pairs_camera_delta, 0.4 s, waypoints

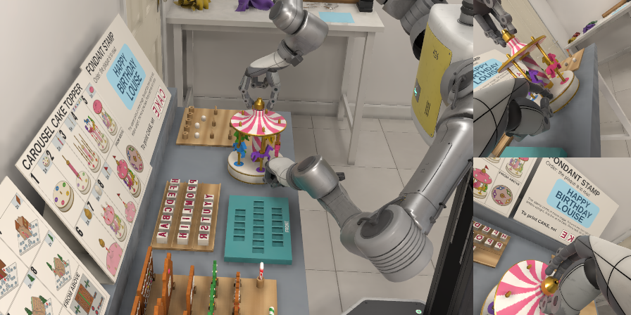R 61 -143 1525, -2 85 52, -94 -19 27, 35, tips 14 25 134, 26 76 135, 7 76 136, -11 43 71. L 105 86 1518, -19 63 75, 43 74 -52, 0, tips 27 -85 102, 31 -120 130, 5 -44 70, -10 -41 63. Base. Camera 1768, 3 -86 -51

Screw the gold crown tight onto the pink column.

R: position x=+1 y=-1 z=+1 rotation rx=+1.2 ry=-43.1 rz=-26.3 grip=+1 thumb thumb_x=+0 thumb_y=+0 thumb_z=+0 ring ring_x=+0 ring_y=+0 ring_z=+0 | L: position x=-1 y=+3 z=+2 rotation rx=-1.1 ry=+0.0 rz=-0.4 thumb thumb_x=+0 thumb_y=+0 thumb_z=+0 index index_x=+0 index_y=+6 index_z=+2 middle middle_x=+0 middle_y=+0 middle_z=-1 ring ring_x=+0 ring_y=+0 ring_z=+0 | base forward=+0 left=+0 turn_left=+0.0
